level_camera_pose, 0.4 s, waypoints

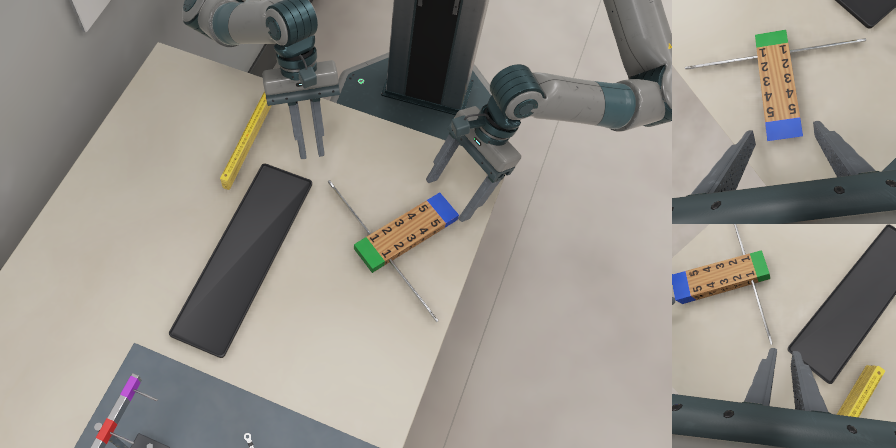R -48 1204 795, 11 92 -38, -99 6 -14, 22. L 210 1234 713, -31 93 -20, -55 0 83, 88. Camera 1289, 0 88 47, 100 0 0
R488801449511592462401506486022 L552808428469593480445500583088

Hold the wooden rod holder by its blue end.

L552810428
